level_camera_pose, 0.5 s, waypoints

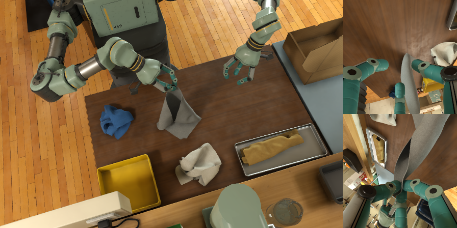R -63 903 523, 69 71 -17, -2 25 97, 0, tips 0 -6 145, 7 7 146, -5 6 145. L 176 964 594, -35 91 -25, 59 0 -81, 44, tips 0 30 146, 26 -15 147, -26 -15 146. Base. Camera 1953, -7 91 42, 100 7 0
R484726381569571483498525597000t500500500i500500500m500500500 L544741399465591475559500419044t500500500i500500500m500500500 B500500500

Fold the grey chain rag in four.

R482732389569571483498525597000t500510494i495493496m503495497 L544741399466591475559500419044m500499500
